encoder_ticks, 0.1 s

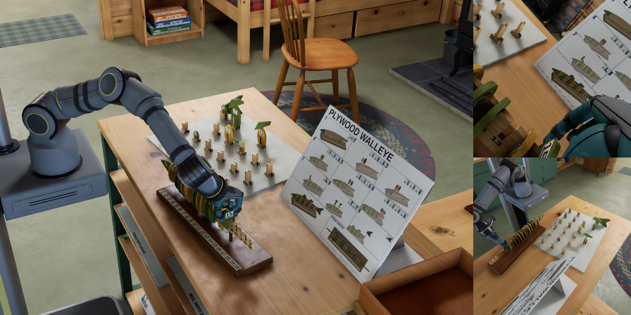R joints 40 57 -37 68 74 71 -101, 404 -414 95, 0 5 -100, 99 15 0, 18, tips 14 18 104, 14 59 105, 5 38 52. Torso joints 581. Base. Camera -117 -1549 1059, 36 76 -53, 90 -43 0
2506,2693,1621,2823,2887,2861,899,18,14,18,104,14,59,105,5,38,52,581,0,0,2048

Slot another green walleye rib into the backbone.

2507,2699,1626,2826,2891,2855,892,3,15,38,99,16,40,99,5,37,53,581,0,0,2048
